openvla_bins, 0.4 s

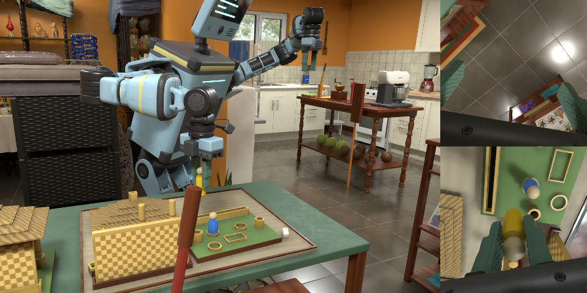R -49 90 859, -2 97 25, 73 18 -65, 24. L 378 -334 1417, -1 97 25, 52 -20 83, 110. Base. Camera 467, 2 -97 -25

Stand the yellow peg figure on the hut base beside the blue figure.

196 152 147 128 148 133 0 128 128 128 128 128 128 255 128 128 128
